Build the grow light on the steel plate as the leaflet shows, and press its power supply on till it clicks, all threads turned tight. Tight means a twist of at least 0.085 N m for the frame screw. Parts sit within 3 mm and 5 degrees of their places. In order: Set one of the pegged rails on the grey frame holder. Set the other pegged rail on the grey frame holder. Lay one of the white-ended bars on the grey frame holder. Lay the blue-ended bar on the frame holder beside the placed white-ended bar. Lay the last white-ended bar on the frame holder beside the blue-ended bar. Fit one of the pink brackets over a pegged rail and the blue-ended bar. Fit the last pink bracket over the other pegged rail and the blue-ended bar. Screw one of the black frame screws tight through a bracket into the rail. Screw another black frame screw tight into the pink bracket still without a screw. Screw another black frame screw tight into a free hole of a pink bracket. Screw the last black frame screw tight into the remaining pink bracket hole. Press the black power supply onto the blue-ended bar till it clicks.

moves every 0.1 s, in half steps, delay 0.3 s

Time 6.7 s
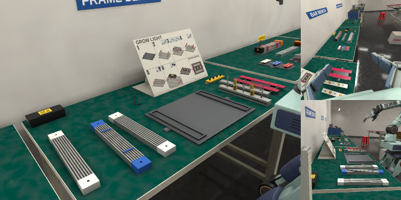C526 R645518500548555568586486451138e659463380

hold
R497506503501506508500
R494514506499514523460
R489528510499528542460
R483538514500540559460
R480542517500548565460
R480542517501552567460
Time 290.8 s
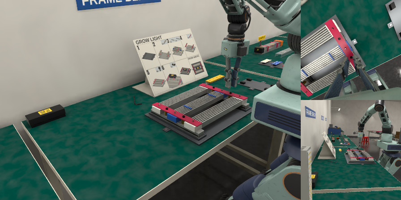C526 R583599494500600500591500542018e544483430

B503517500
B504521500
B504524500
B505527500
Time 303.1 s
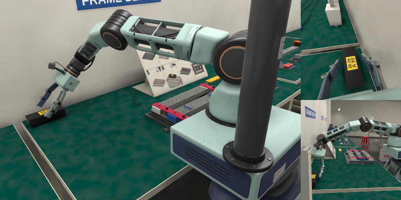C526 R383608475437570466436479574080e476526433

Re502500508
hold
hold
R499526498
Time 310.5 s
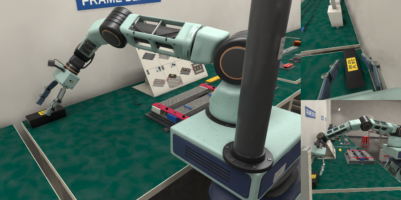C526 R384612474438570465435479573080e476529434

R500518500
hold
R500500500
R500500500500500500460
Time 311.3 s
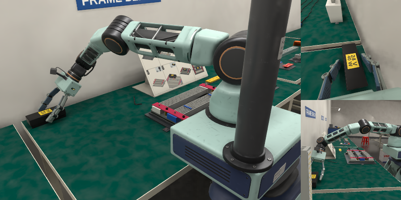C526 R383617474438570465435479573064e476534435

hold
hold
hold
R500502500500500500519
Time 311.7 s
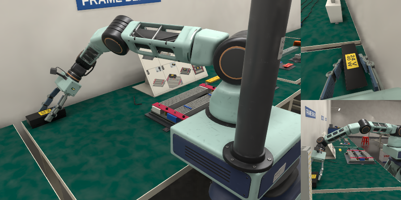C526 R383617474438570465435479573061e476533435

hold
hold
hold
hold
hold
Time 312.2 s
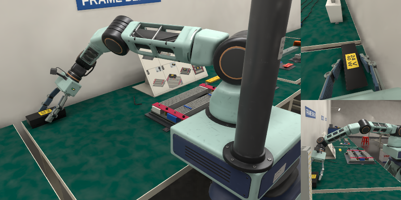C526 R383617474438570465435479573080e476534435

R500484500
R500460500
R500440500e495462485
R502438499
R499450498
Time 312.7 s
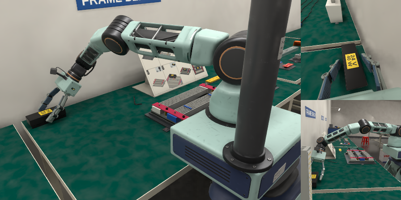C526 R383615474438570465435479573080e476530434

R500478500
R500496500499500498500
hold
hold
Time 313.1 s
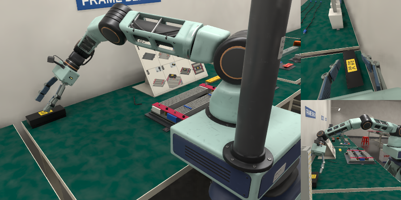C526 R384603474438570465435479573080e476524432

R500526500
R500550500501498502500
R500552500
R498536501
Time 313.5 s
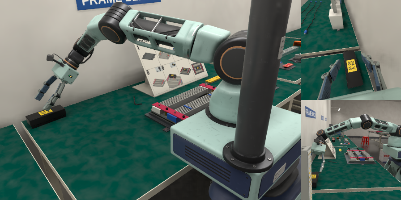C526 R383604474438570465435480573080e476525432

R499532498
R500532500
R500518500
hold
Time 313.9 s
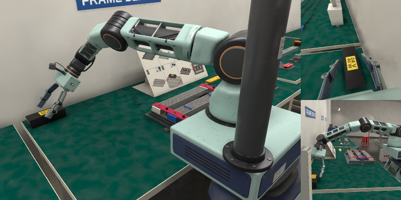C526 R383614474438570464435479573080e476532434

R500500500
R500500500502500499460
hold
R500500500
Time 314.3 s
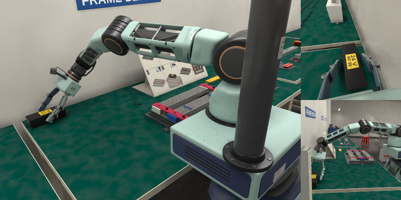C526 R383617473438570465435479573080e476534435

hold
hold
hold
hold
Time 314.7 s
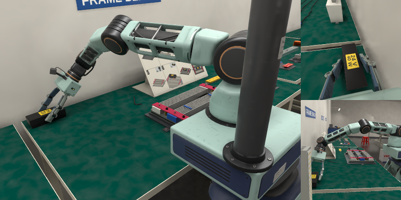C526 R383617474438570465435478573061e476533434

hold
R500480500
R500456500
R502424499
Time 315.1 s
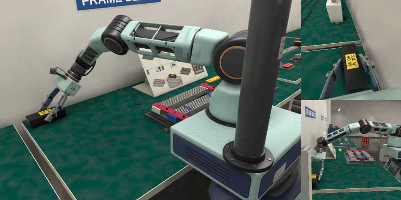C526 R383617474438570465435478573061e476533434

R512412498e498436480
R537412498
R567428499
R593454501498500501500
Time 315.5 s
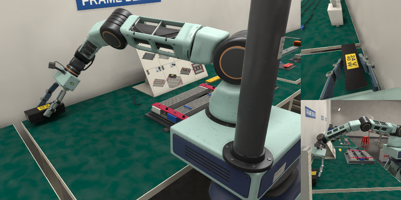C526 R385604474438570465435478573061e476523431

R606480502
R608496501e521450493
R609500500e520458496
R609500500e524462503
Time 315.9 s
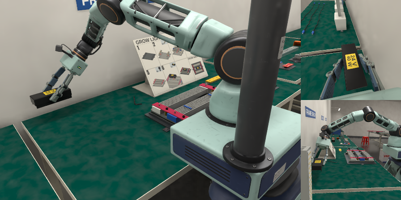C526 R400593474437570466436478573061e480504427

R613500503e528466508
R613500503500500500500e529470512
R610500502e528474514
R612500502e529478518
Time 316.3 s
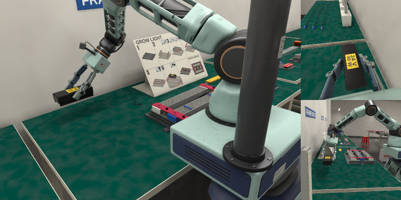C526 R424593475438570466436478573061e485495427

R612500502e530484522
R613500503e531488524
R611502504e530492528
R612502502498500501500e533492529
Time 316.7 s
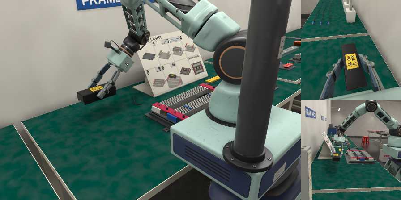C526 R448593475437570466436478574061e492489430

R610500502e533496531
R611500504e536498533
R612500502e536500534
R612500502500500500500e539504536
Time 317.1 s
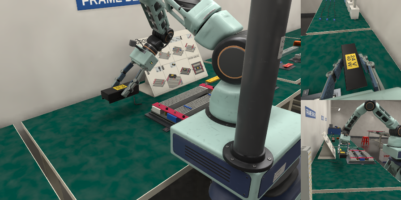C526 R475593476437569466436478574061e499488436

R610500502e540506538
R610500502e544510538
R611500504e546512540
R608500503500500500500e548514539
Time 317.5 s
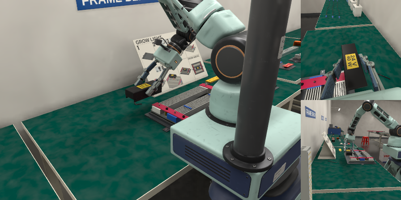C526 R499593476436569466436478574061e507488444

R610500502e553516540
R610502502e557518538
R608502503500500500500e560520537
R597512502e556528537
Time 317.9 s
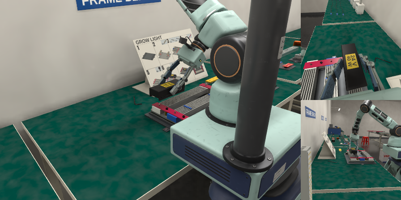C526 R521593477437569466436478574061e518491453

R582522501
R553528502
R528526501
R508514499
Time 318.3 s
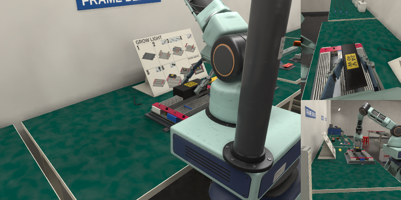C526 R545596478436569465436479574061e530497461

R502504499
R500500500500502500500
hold
hold
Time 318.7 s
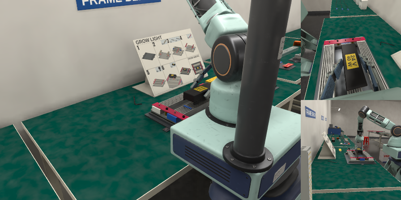C526 R549599478437569465436479574061e533500463

R499502496
R500506494502500499500
R502514493
R503518495
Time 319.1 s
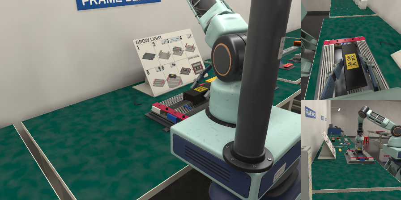C526 R549600478436569466437479575061e533500463

R502520499
R501520502
R500518500
R500514500
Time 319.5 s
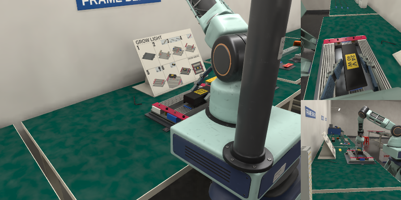C526 R549603476436569466437478574061e534502464

R500510500
R500508500500502500500
hold
hold
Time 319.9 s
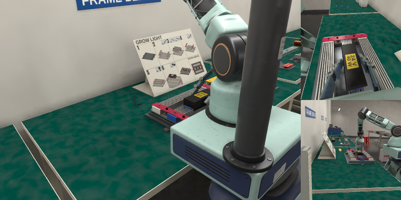C526 R549606477437570466436479574061e534503465

R500514500
R500520500e498516507
R502526499
R502532499
hold
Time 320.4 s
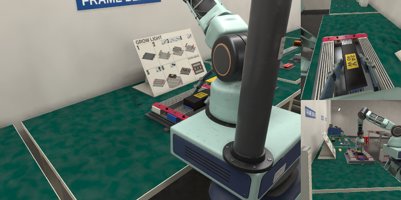C526 R549606477437570465436480574061e533504465

hold
R502526499
R502518499
R502512499
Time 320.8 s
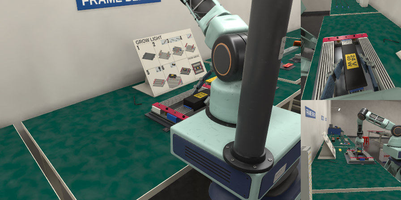C526 R549606477437569464436480574061e533505466

R502504499
R502498499
R502492499
R502490499
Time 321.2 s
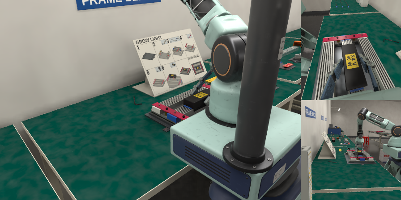C526 R549606477437569465436480575061e533504465

hold
hold
R502494499
R502498499501500504521
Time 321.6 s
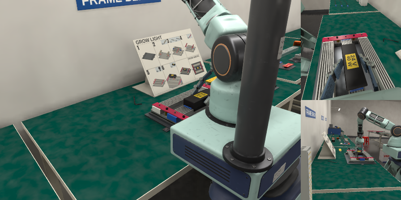C526 R549606477437570466437480575061e533503465

hold
R502498499
hold
hold
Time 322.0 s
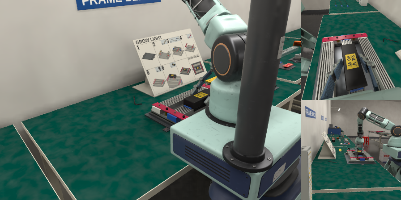C526 R549605476437569466437479575075e533503465

R500502500
R500500500
R500484500
R500466500
R504446501e493470483
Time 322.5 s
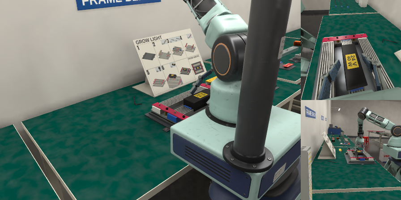C526 R549605477436569466437478575082e534503465

R510434505e498462480
R523426512e526448475
R536424520500500500500e543450478
R550428526e557458482
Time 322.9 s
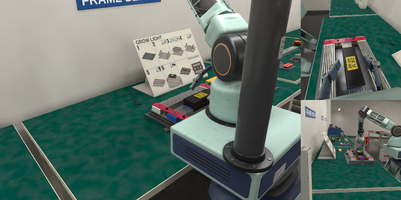C526 R550597477436569467437478575082e533496462

R555432528e567466485
R550446526e561476487
R537460517e547484489
R518480509e527492493
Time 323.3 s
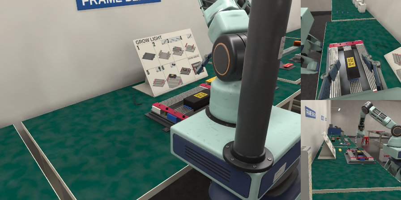C526 R558580481437570467437479575082e545486457

R505494503
R500500500
hold
hold
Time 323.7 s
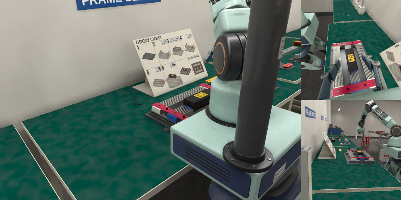C526 R565573485436570467437479575082e552484456

hold
hold
hold
hold
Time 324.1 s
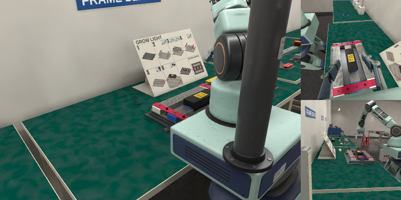C526 R565573485436570467437478575082e552484456

hold
hold
hold
hold
